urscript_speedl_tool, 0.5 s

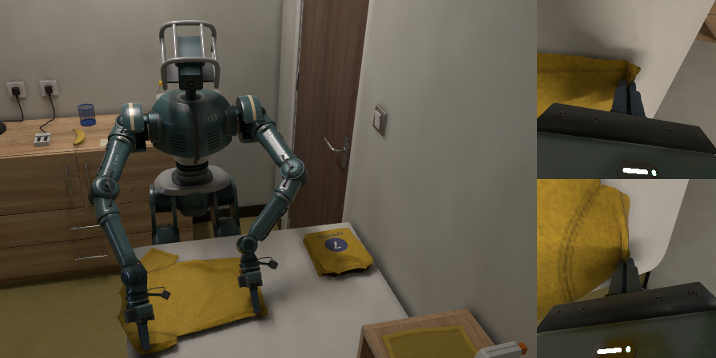R -323 1263 1132, 21 79 -57, 49 -59 -64, 3. L 1 1272 1301, 17 77 -62, 18 -64 -75, 3. Base. Camera 2077, 2 51 86, 100 -3 0

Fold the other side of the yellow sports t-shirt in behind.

speedl(in_tool([-0.002, 0.002, 0.003, -0.02, 0.00, 0.00]), a=5) # right
rq_move(255) # right
speedl(in_tool([-0.001, 0.004, 0.003, -0.01, 0.00, 0.00]), a=5) # left
rq_move(254) # left
set_base([0.000, 0.000, 0.000])
